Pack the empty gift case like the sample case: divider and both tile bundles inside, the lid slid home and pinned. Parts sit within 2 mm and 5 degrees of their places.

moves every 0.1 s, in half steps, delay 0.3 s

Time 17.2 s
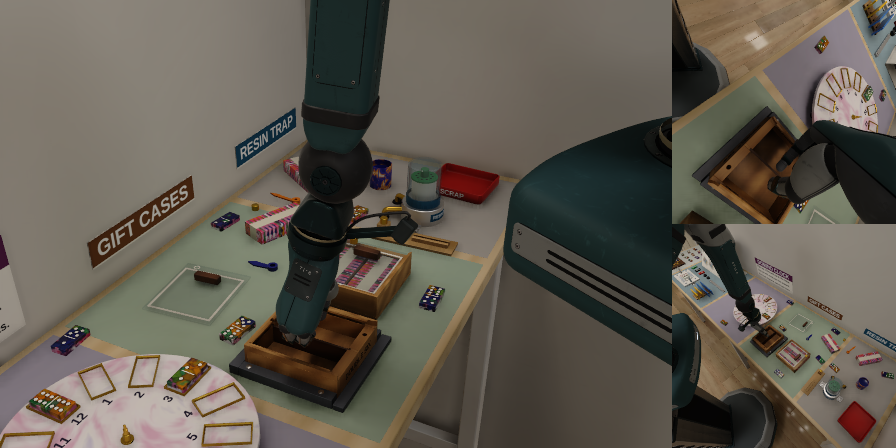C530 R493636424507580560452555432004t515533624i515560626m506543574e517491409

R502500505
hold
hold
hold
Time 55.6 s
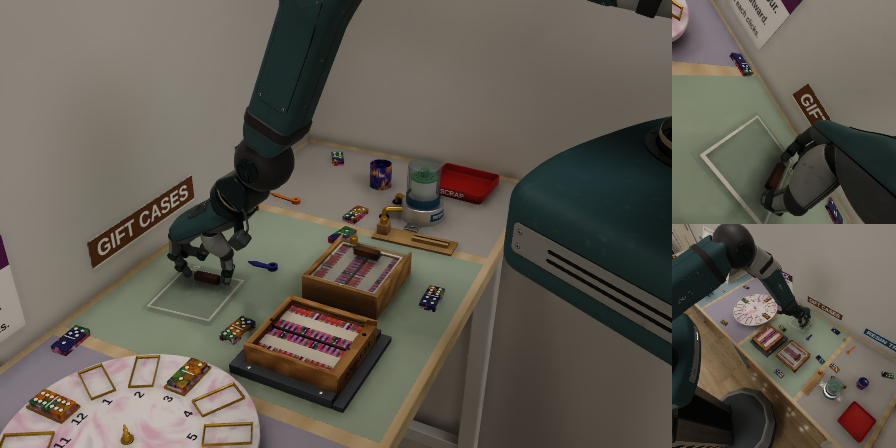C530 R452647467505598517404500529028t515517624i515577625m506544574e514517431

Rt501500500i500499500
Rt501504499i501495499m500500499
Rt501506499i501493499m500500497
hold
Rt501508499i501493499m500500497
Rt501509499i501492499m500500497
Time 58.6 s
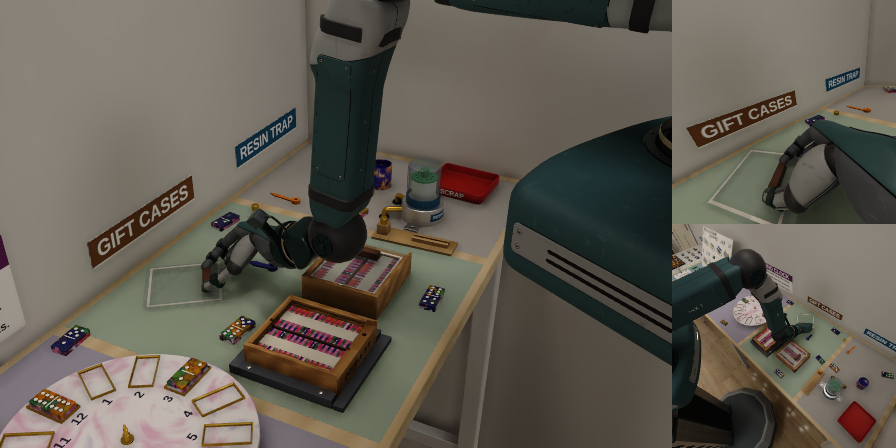C530 R453647467422561487483500599025t515519625i515573626m506544566e515531437

Rm500500506
R500498500t500508500i500493500m500500505
R500484500t500513500i500488500
R500470500503498499500i500488500m500500501
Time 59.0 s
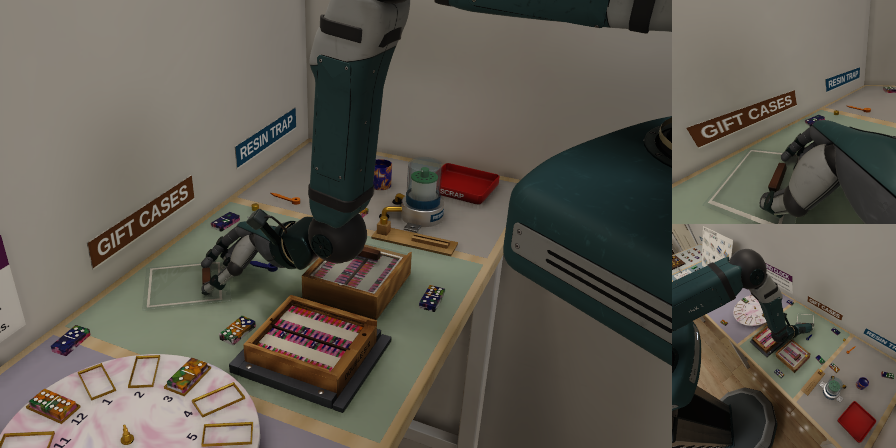C530 R453647467422561487483500599033t515514625i515579625m506544572e515531437

R500464500512490488500t501504499i501496499
R496464498524480476500t500503500i500497500
R495474498538468465500t500502500i500497500
R493486497545460459500t500506499i500493499m500500498
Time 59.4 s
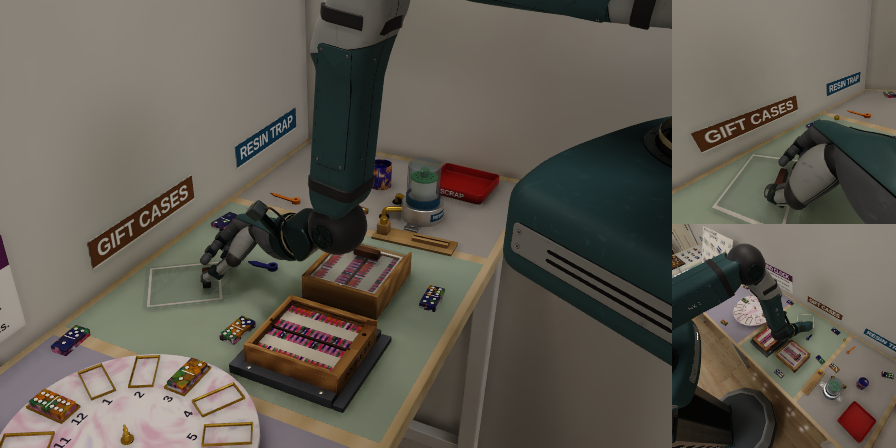C530 R453642467425565487480497598015t515525624i515568625m507544574e515525437

R491494496548456456500t500502500i500498500m499500500
R492496494548454458500t500499500i500502500m500500501
R493496492548452458500m500500501
R492496494547452460500t500499500
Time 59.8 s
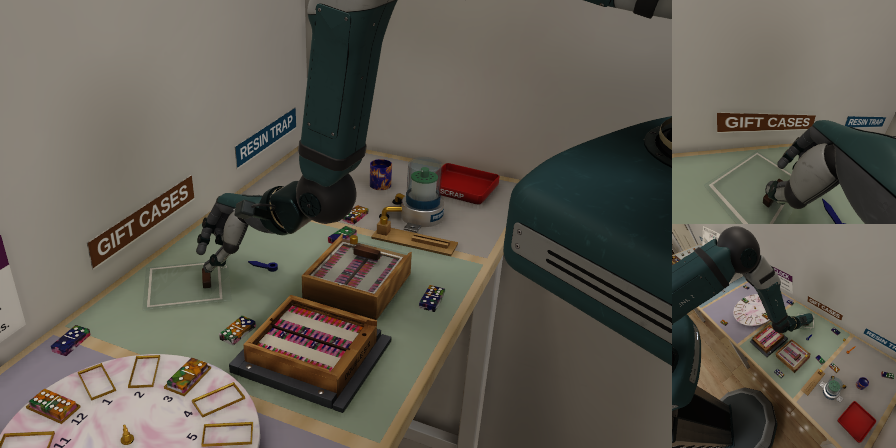C530 R453639467450587494450477584009t515529624i516563625m506544573e516517435

R493500492547450460500
R493500492545448459500
R494500493544448461500
R495502491545446463500
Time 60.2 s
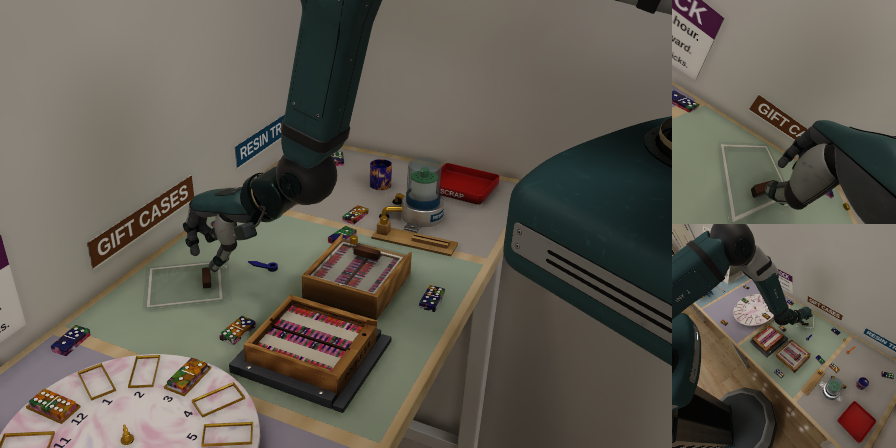C530 R453639466478596514417473550013t515527624i516566625m506544574e516513432

R497502492545446463500
R497502492540450465500
R498502495524468480500
R499500497510488493500
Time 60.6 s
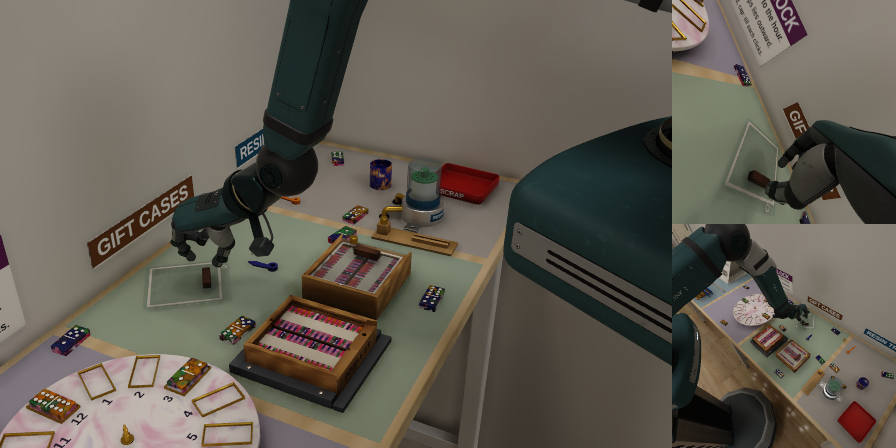C530 R452639466494591542401490506013t515527624i516566625m506544574e514511429

R500500500
hold
R502504501
R502520501497502501500
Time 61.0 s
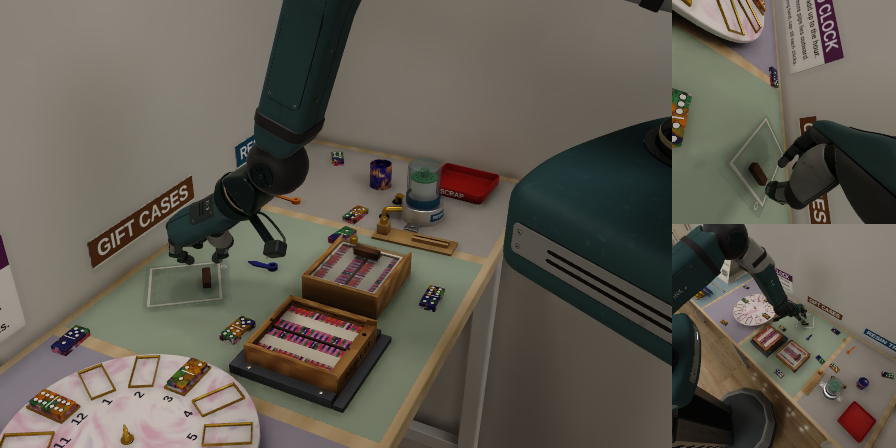C530 R452639466495586551400500490013t515527624i516566625m506544574e514511428

R501534503496504500500
R499536502
R500530500t500505500i499497500
R500516500
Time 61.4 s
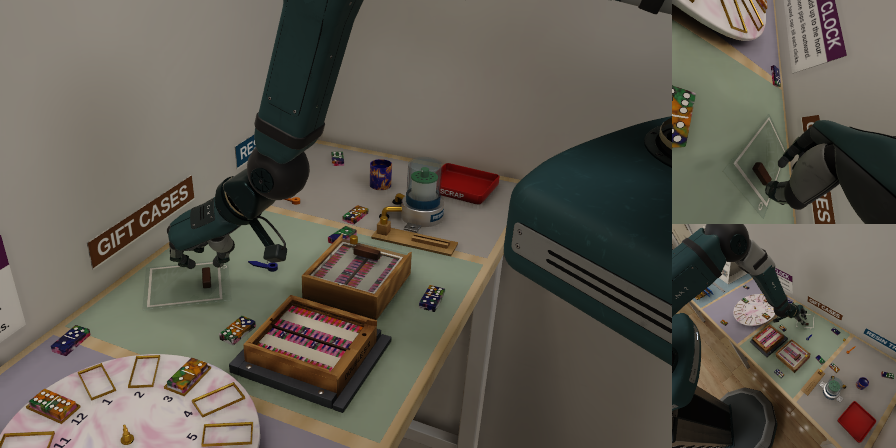C530 R452643466496587550400500492013t515527624i516566625m506544574e513515429

Ri500496500
Rt501504500i501496500
Rt501504500i501495500
Rt501504500i501495500
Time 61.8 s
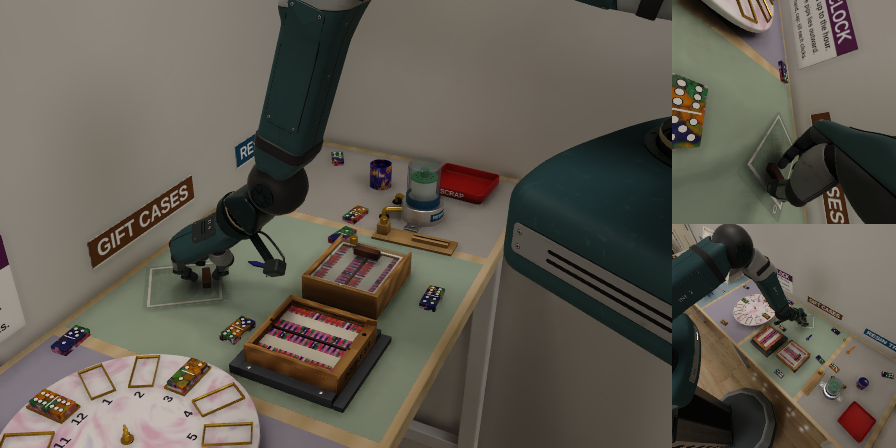C530 R452647466496587549400500492009t514531624i515565625m506544574e512518429

Rt501499500i501494500
Ri501494500
Ri501493500
Ri501492499
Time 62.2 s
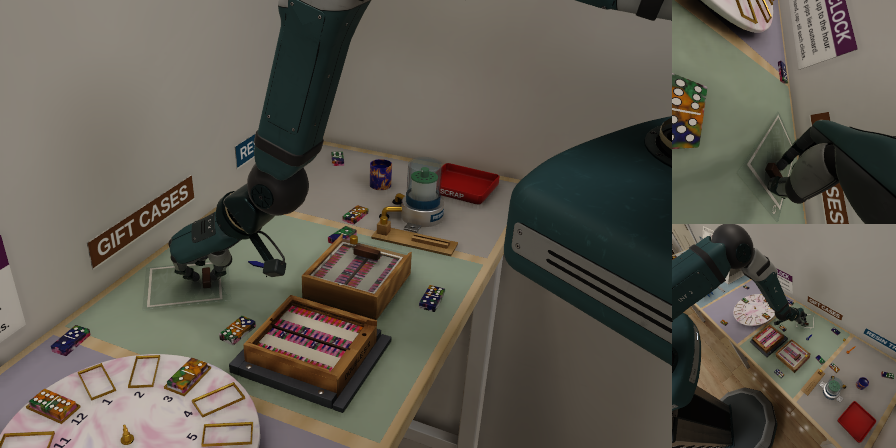C530 R452647466496587549400499492005t515533625i515561626m506544574e512518429

Ri501491499
Rt500506499i501492498
Rt501510498i502489496m500500497
Rt501514496i502487494
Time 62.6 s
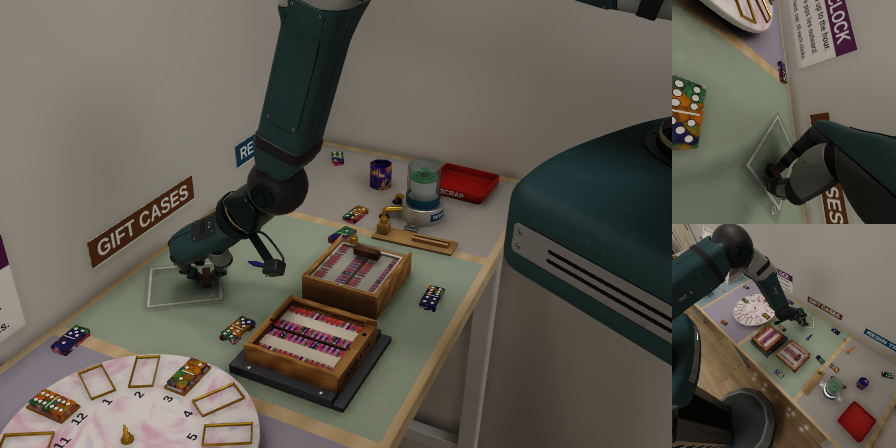C530 R452647466495587549400499492004t515531624i516557627m506544574e512518429

R502504501496504498500m500500497
R501502503483516499500t501514496i502486495m500500497
R500498504470530499500t501513496m500500497
R499498506464538501500m500500497
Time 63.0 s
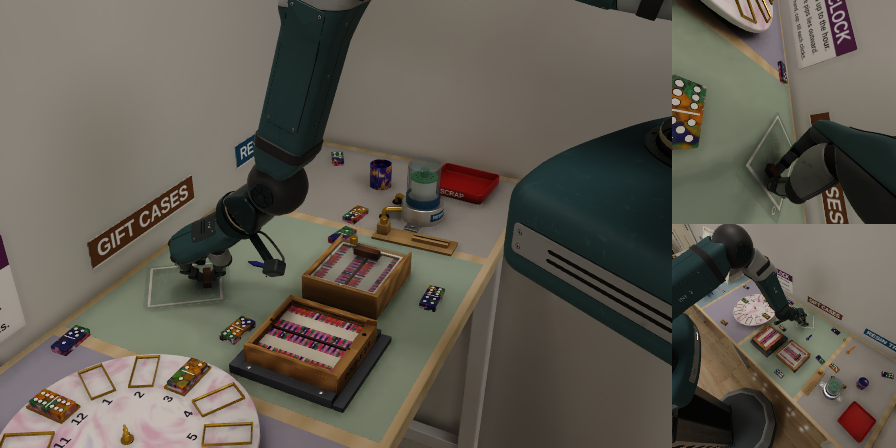C530 R452647466496587549400499493001t515533624i516555626m506544571e512518429

R500498509465540504500t502512497i502488496m500500497
R500498509468540507500t502508498i501493498m500500497
R501500507470540508500t503507498i501494498m500500497
R503500508471542511500t504508498m500501498
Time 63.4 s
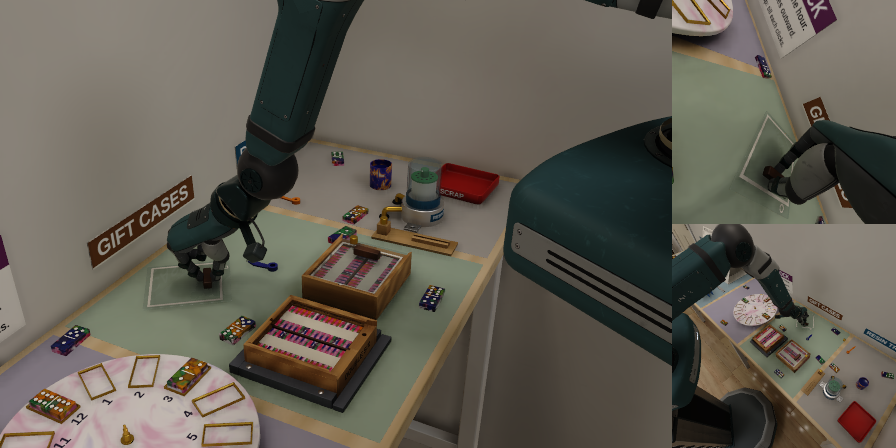C530 R452647466504597526402499519002t513532625i516554626m506544568e514517431

R504500506473542512500i501494498
R504500506474542514500t505509498m500500501
R504500506475542517500
R506500505476542520500
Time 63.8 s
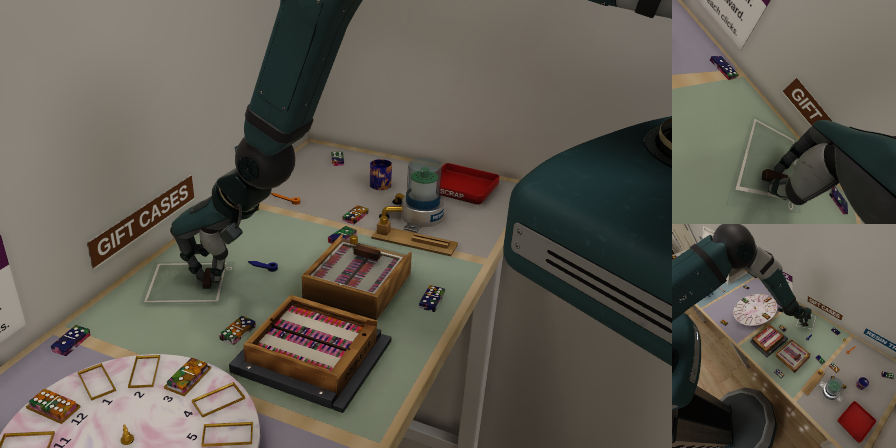C530 R452647466501600503413499549003t513532625i516555626m506545565e515517432

R506502505477542522500
R505502504478540525500
R505502502480536524500
R504502502489522515500t501508498
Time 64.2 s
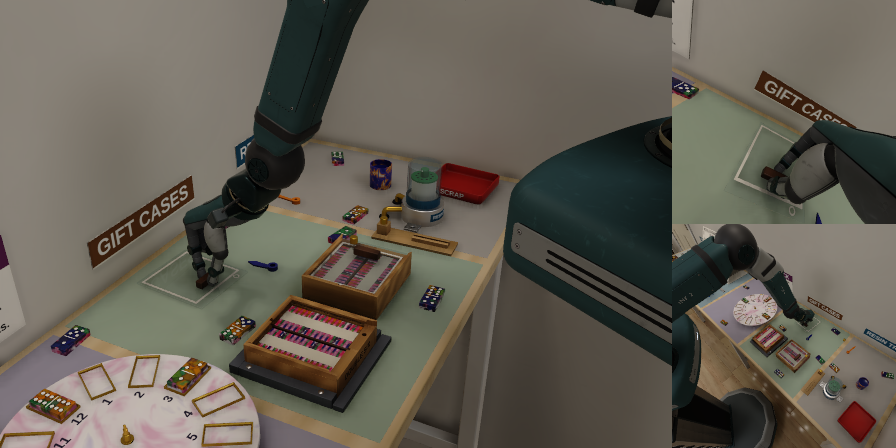C530 R452647467484598487433499574003t516532625i516555626m506544566e515517434

R502500501496508505500
hold
hold
hold
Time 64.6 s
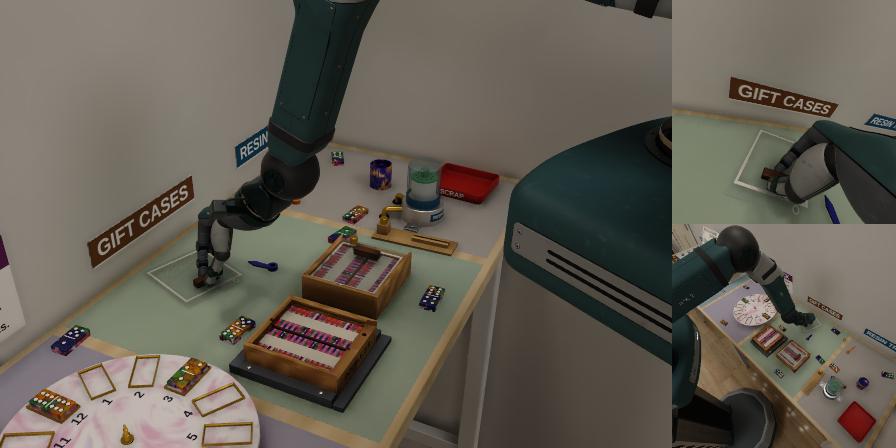C530 R452647467471594482447500584002t516532625i516555626m506544566e516518435

R500492500e500492500
R500478500e500478500
R500464500e500464500
R500452500e500454500
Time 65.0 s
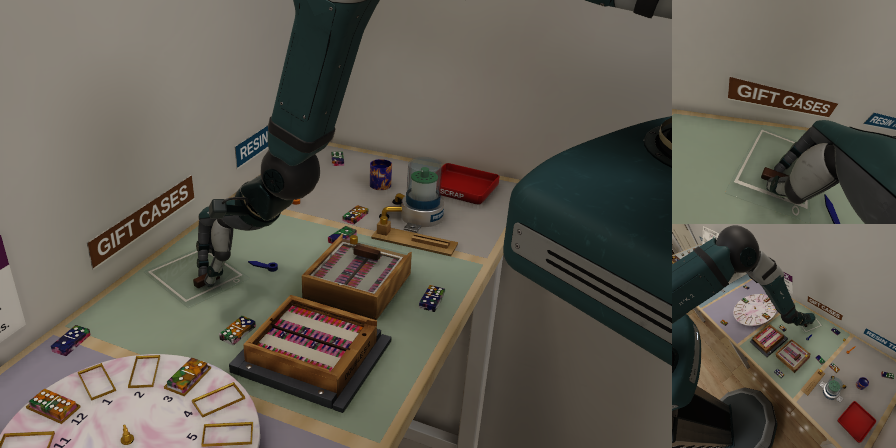C530 R452647467471594481447500585002t516532625i516555626m506544566e516518435

R500444500e503444499
R500448500e503448499
R500456500e500456500
R500458500e500458500
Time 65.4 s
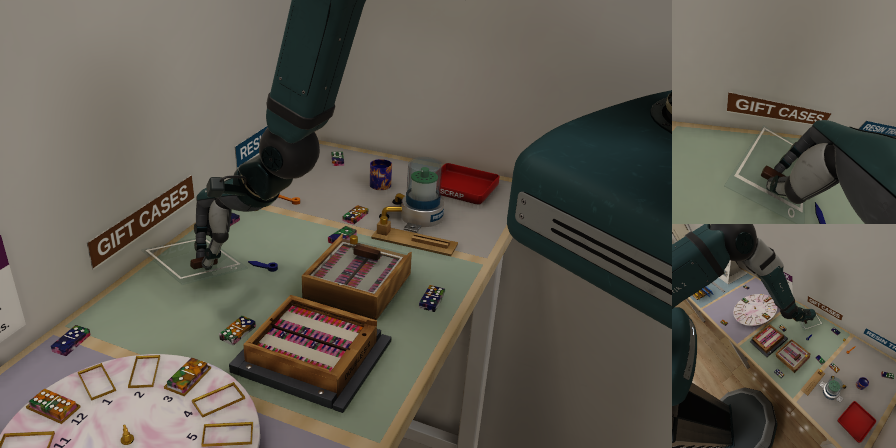C530 R452636467471594481447500585002t516532625i516555626m506544566e516507435

R500458500e500460500
R500464500e500464500
R500464500e500464500
R500466500e500464500
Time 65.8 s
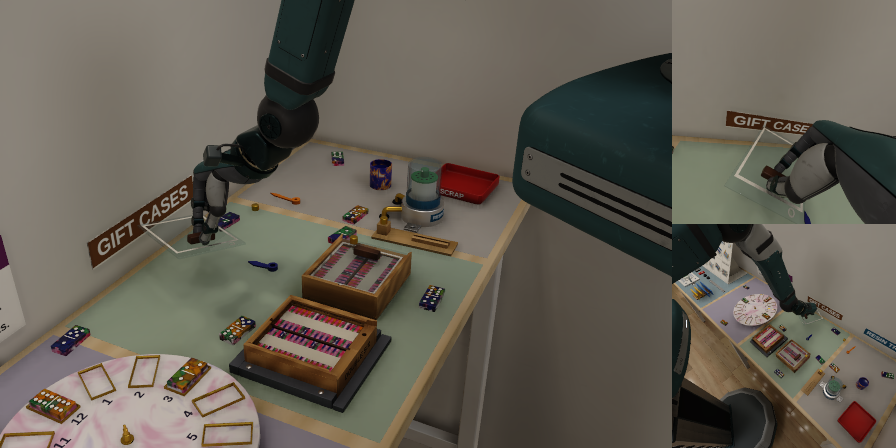C530 R452626467471594481447500585002t516532625i516555626m506544566e516498435

R500474500e497472501
R500488500
hold
hold
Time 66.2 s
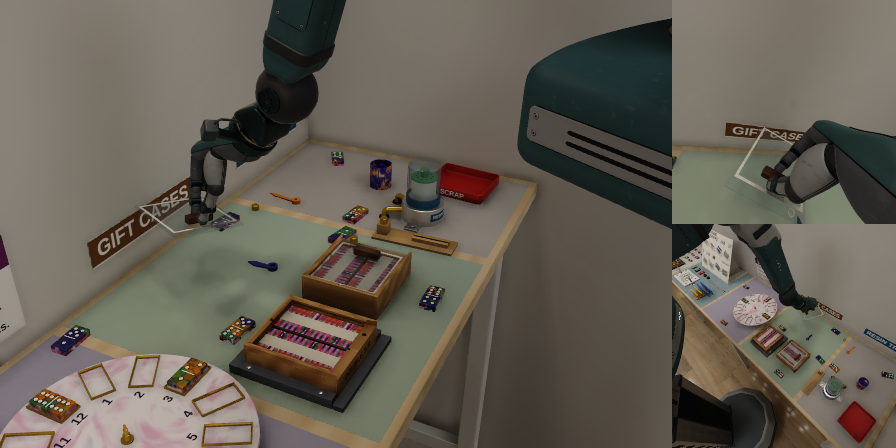C530 R452619467471594481447500585002t516532625i516555626m506544566e516491435

hold
hold
R541504468501498498500t500509498
R579510437502494496500i501493498
R594512424502492496500t500509497i501491497m500500499
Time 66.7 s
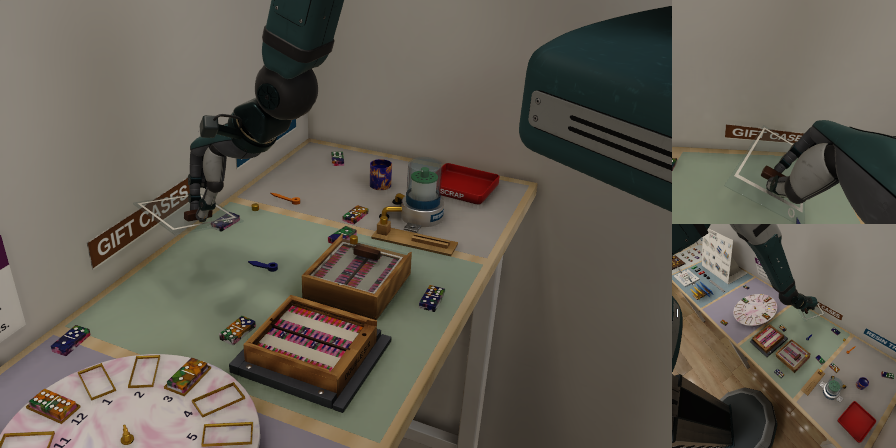C530 R452619467471594481447500585002t516532625i516555626m506544566e516490435

R595514422502492496500t501510497i502489497m500500498
R594514424502492496500t501511497i502487496m500501498
R591514425502492496500t501513496i503486495m500501498
R592514423500492496500t501514495i503485494
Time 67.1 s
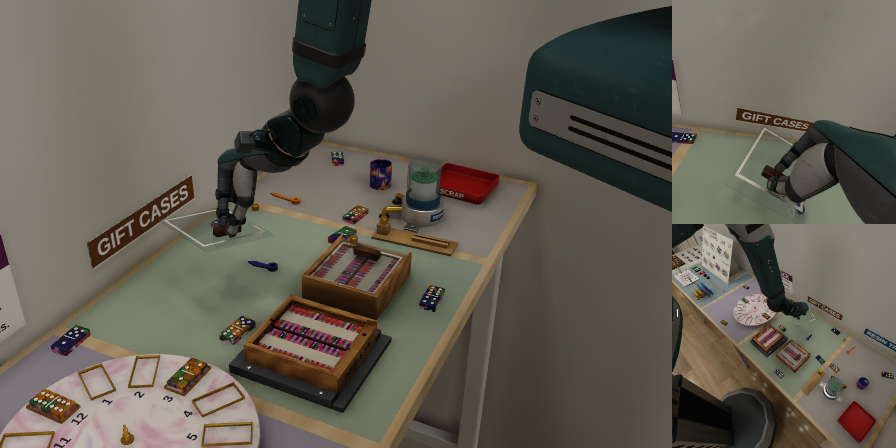C530 R469621454474595482443500582002t516533625i516556626m506544565e516486433

R592514423501492494500t501516495i503484494
R591514425501490494500
R592514423502490496500
R589514424502488496500
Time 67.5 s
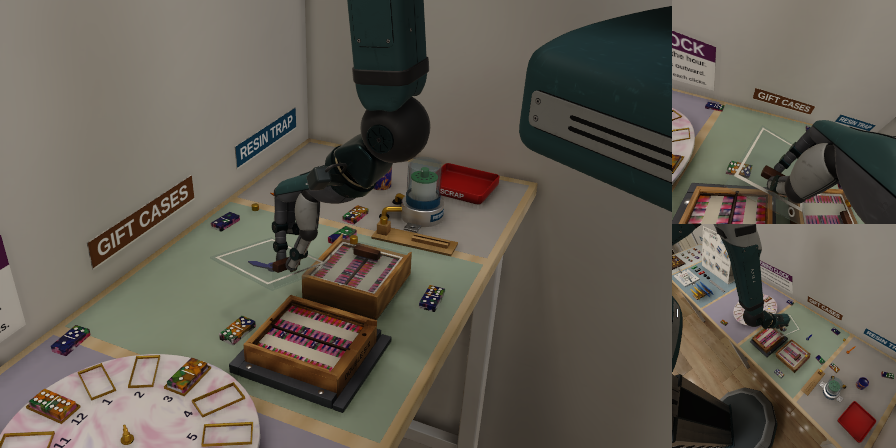C530 R489624438478596481439501579002t516534624i517555626m506545563e514488431

R592514423501488494500
R592514423500486496500
R588518428502486496500
R571530440502486496500
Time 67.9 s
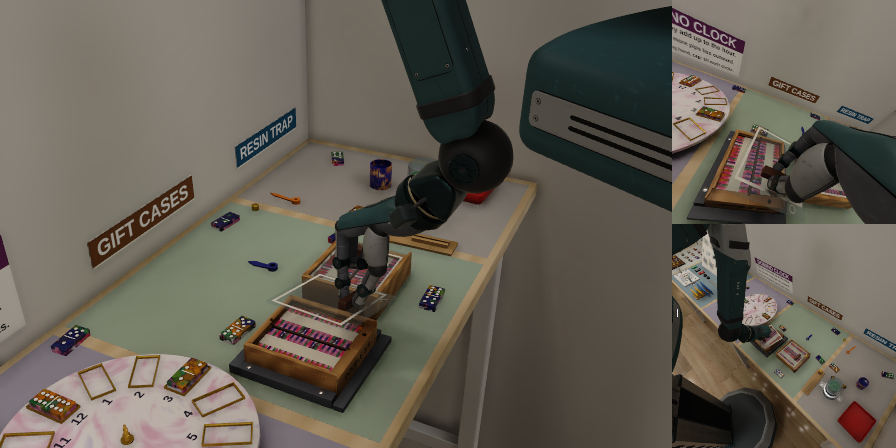C530 R510628422482597481432502573001t516534624i518556627m506545563e511497429

R551540455501488498500
R529530476t502513496i500486494
Rt502508497i499490496m500500499
Rt502507498i500492497m500499500
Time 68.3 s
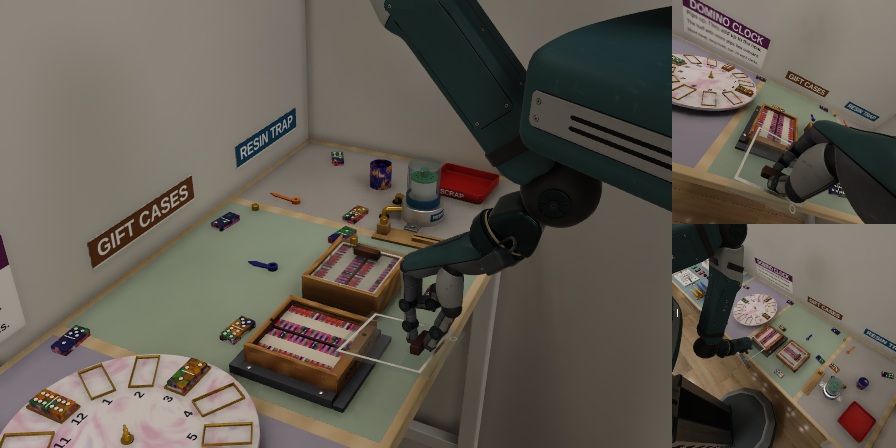C530 R527633408487597481425503566001t516534624i518556627m506545563e507515424

hold
Rt500508498i501492498m500500501
R496500500501496498500m500500501
R491498500503490497500
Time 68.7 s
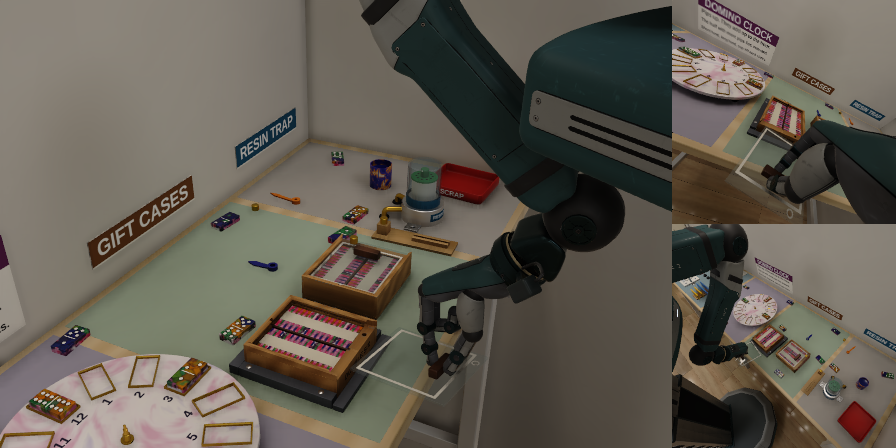C530 R530635406487597481424503565002t517533624i516555626m507545563e507517423

R490498502506488496500
R490498502506490496500
R487500505
R484500506502498501500
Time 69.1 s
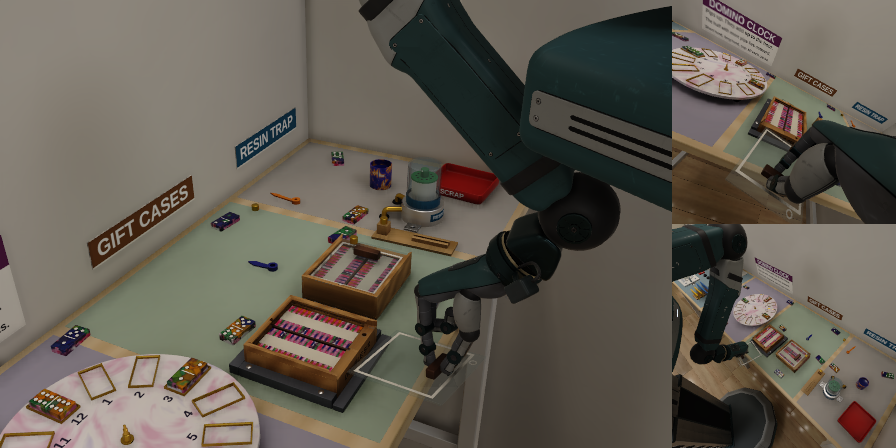C530 R528635406490598482421503562002t517533624i516556627m507545564e506515422

R488500503
R493502497
R494500499501496498500
R494498504503492497500
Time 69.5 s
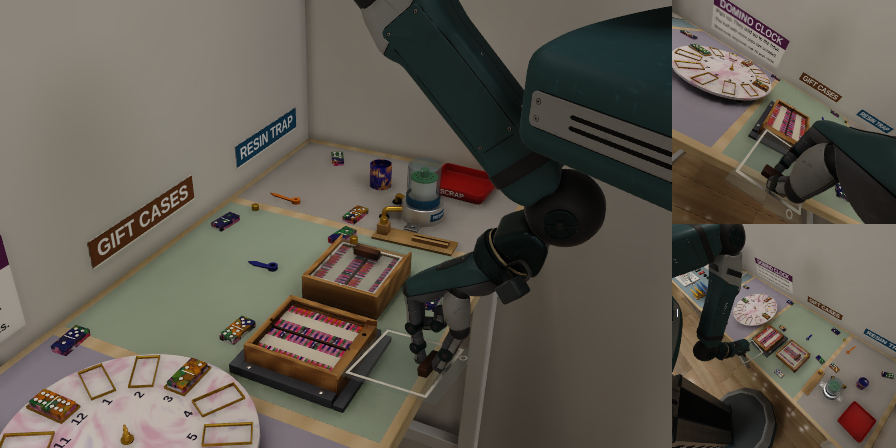C530 R526635407491598484419502559002t517533624i516556627m507545564e506513422

hold
hold
R500500500500500500500
hold
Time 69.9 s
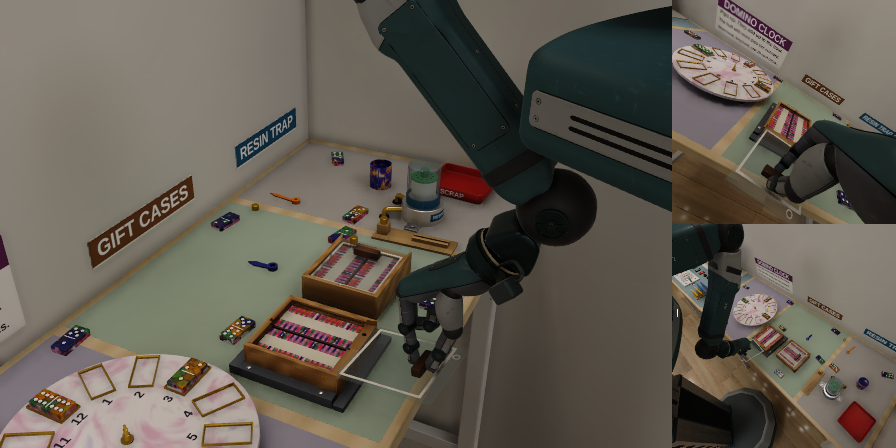C530 R524636407493599485417502556002t517533625i516556627m507545564e506512421

hold
R502510501t499508498
R501518503
R494512504
R490504507
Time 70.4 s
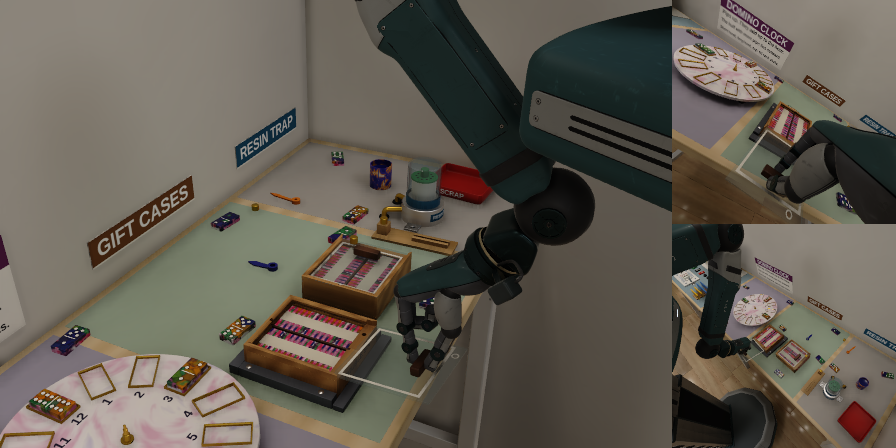C530 R524636407493599486417502556002t517533625i516555626m507545564e506512421

R489502510502500501500
R487502514503502503500
R491500511
hold
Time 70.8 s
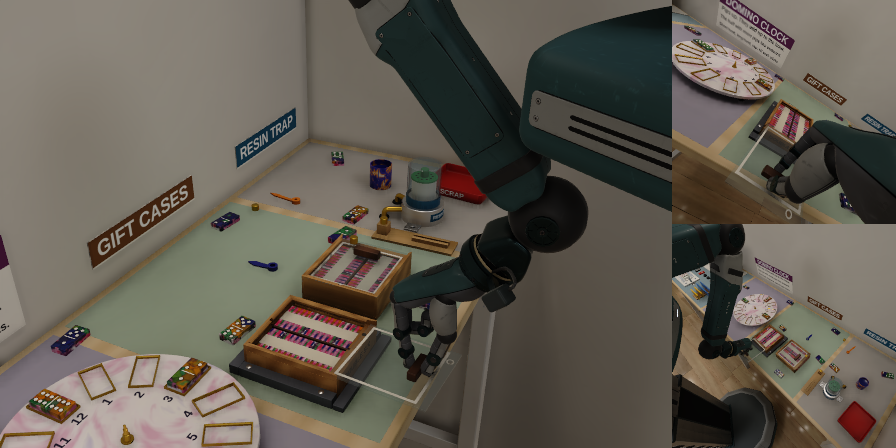C530 R523638409493599486417502556002t516533625i516555626m507545564e506513422

R500500500
hold
R497500501
R488500508502500501500
R476500513
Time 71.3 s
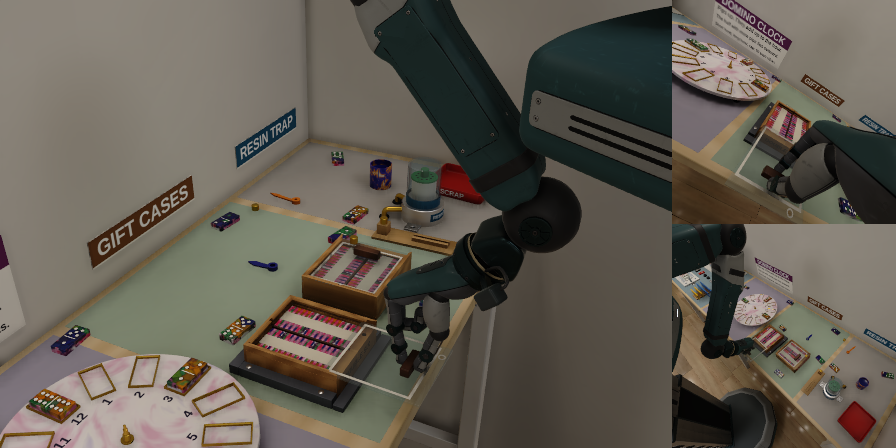C530 R521638410491599487418500557002t516533625i516555626m507545564e506513423

R468500518502500501500
R462500520
R459500523
R454500525
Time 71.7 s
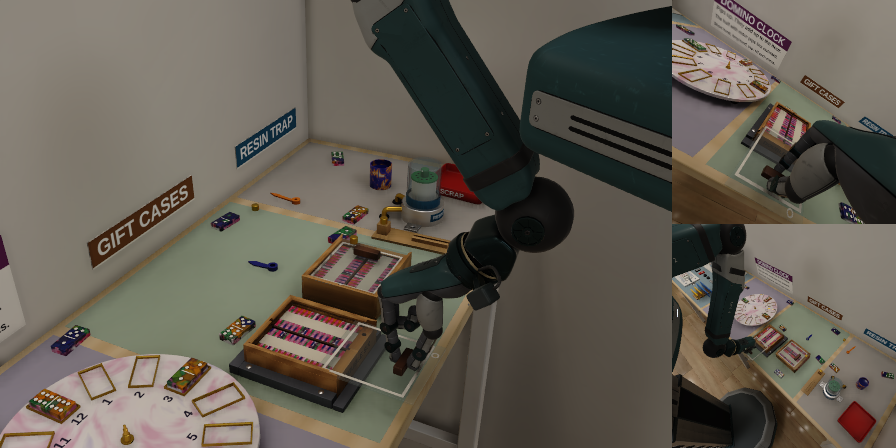C530 R518638412491599488418499557002t516533625i516555626m507545564e507511423

R451500526
R451500526
R460500521500500500500
R466498517
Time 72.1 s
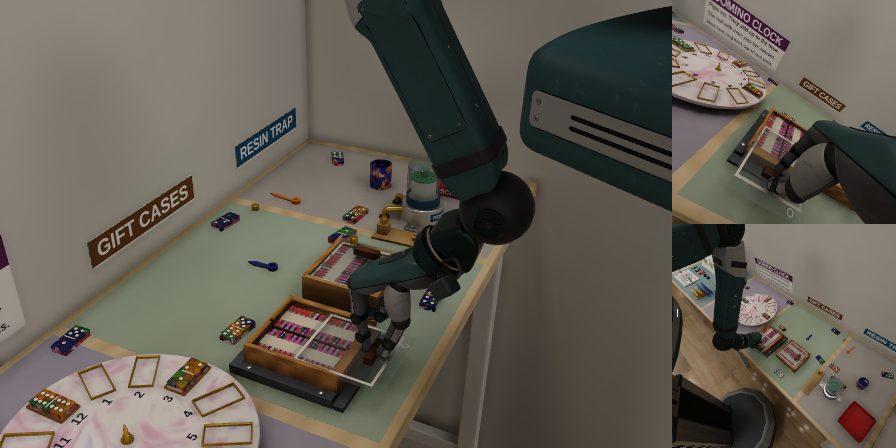C530 R508639417491599489418499557002t515533625i516555626m507545564e507505424

R475500513
R484500510
hold
R497500501
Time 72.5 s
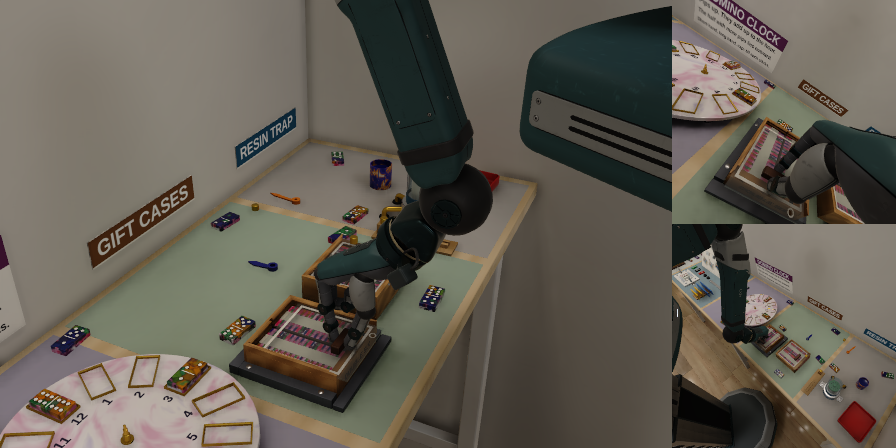C530 R500638421491599489418499557002t515533625i516555626m507545564e507503424

Rt501511497i502492497
Rt501513496i502491496
Rt501510497i501493497
Rt500503499i500498499
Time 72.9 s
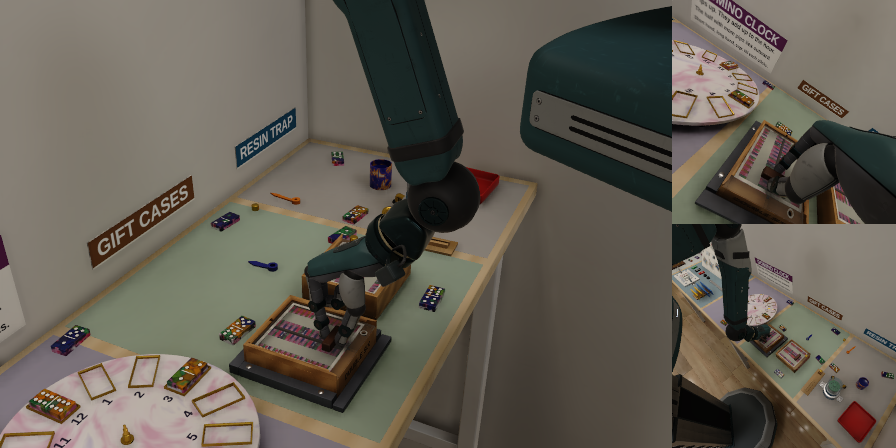C530 R498639422491599489418499557003t515532625i516554626m507545564e508502424

Rt500499500i499501500
Rt500497500i499503500
Rt500495500i499505500
Rt501492500i499511500m500501503
Rt500495500i499509500m500501504
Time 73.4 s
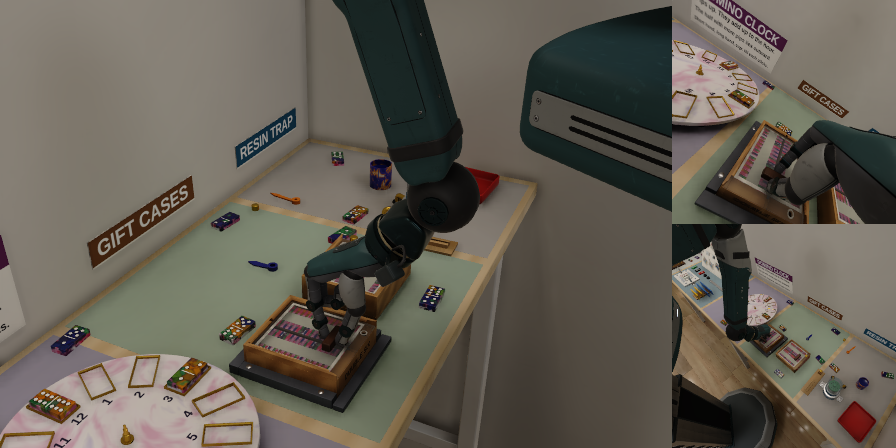C530 R498639422491599489418499557006t515530625i516556626m507545564e508502424

Rt500501500m500500505
Rt500504500m500498506
hold
R502496501m500499504
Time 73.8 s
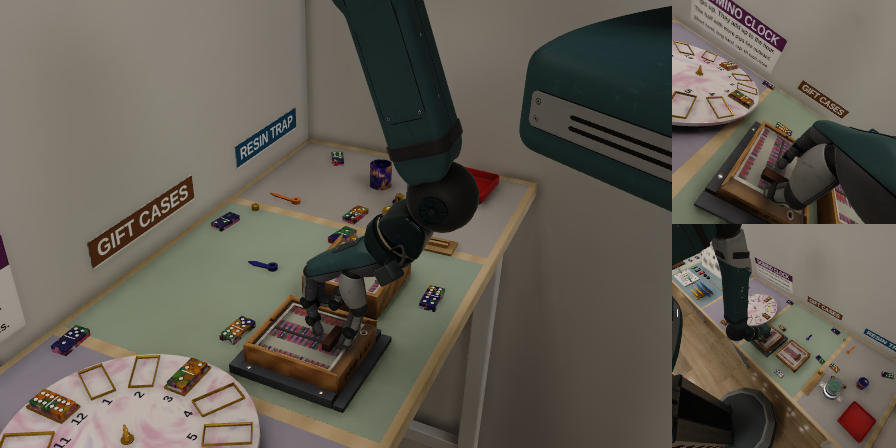C530 R498639422491599489418499557016t515524625i515565626m507545568e508502424

R502480501i500499500
R500464500
R500456500
R500456500
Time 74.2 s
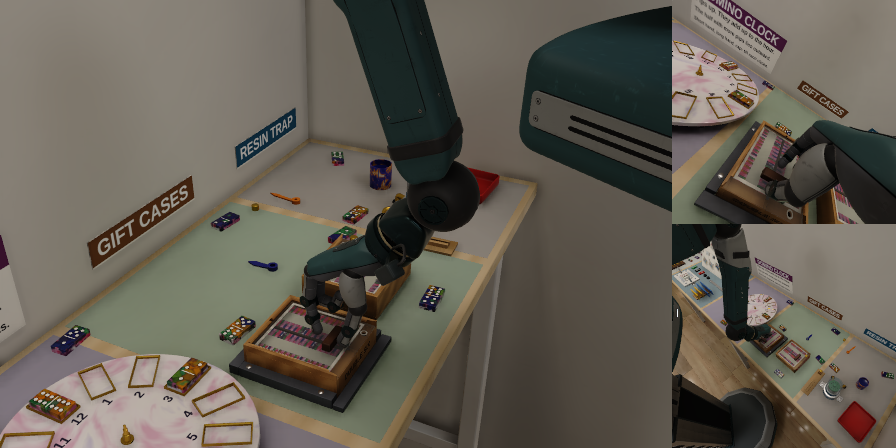C530 R498637422491599489418499557012t515528625i515566626m507543573e508500424

R500472500
hold
hold
hold
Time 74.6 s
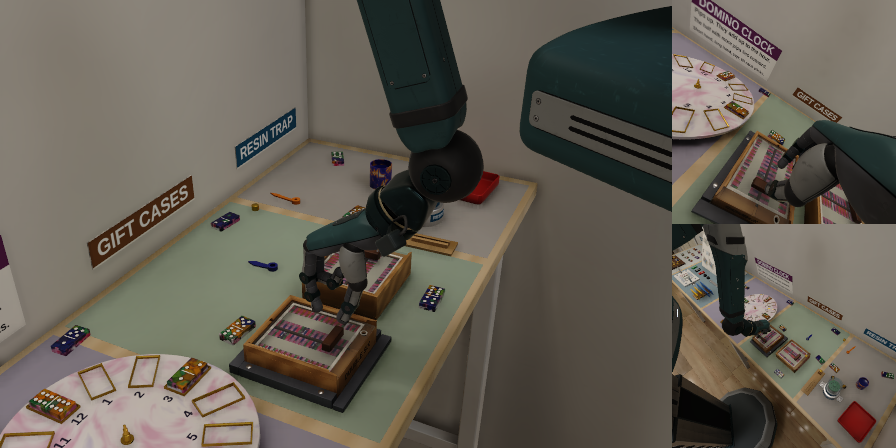C530 R498628422491599489418499557012t515528625i515565626m507543574e509492423

R512502545508504497500i500501500
R525504590516506494500
R530504608517506492500
R531504606517506492500
R529504605518504490500
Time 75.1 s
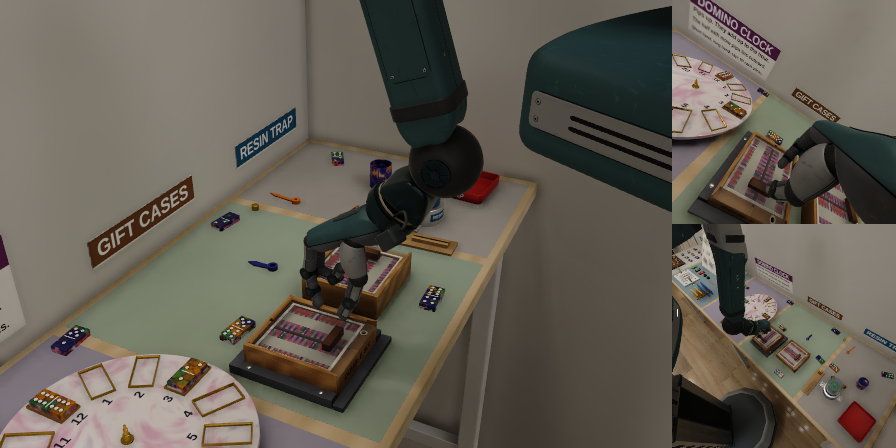C530 R500629429492599493419498558012t515528625i515566626m507543574e513492430

R531504606518502489500
R531502611517500488500
R531502611517500488500
R530504608517500488500
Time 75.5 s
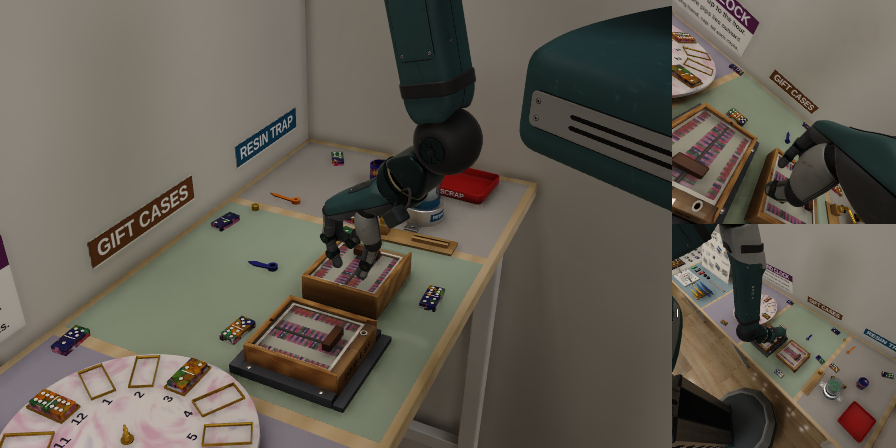C530 R506630452499600506421495561012t515528625i515566626m507543574e523491444

R531504606515498487500
R531504606514496484500
R530506604514496484500
R527516591512496488500
